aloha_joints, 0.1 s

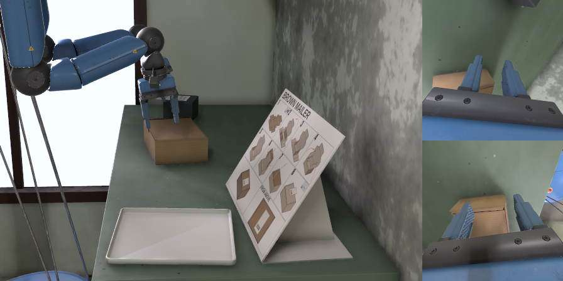R joints -13 -4 113 -2 -101 -77, 428 -140 146, 14 1 -99, -99 0 -14, 70. L joints 6 -2 104 6 -77 -98, 518 241 128, 44 -6 -90, 90 -2 44, 36. Torso joints 777. Base. Camera 160 -1714 593, 24 92 -30, 97 -25 2
[0.113, -0.036, 1.820, 0.108, -1.341, -1.716, 0.38, -0.233, -0.066, 1.976, -0.027, -1.771, -1.348, 0.75, 0.777, 0.000, 0.000, 0.000]

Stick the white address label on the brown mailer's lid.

[0.261, -0.107, 1.843, 0.205, -1.198, -1.940, 0.38, -0.091, -0.104, 2.029, -0.015, -1.743, -1.486, 0.75, 0.777, 0.000, 0.000, 0.000]
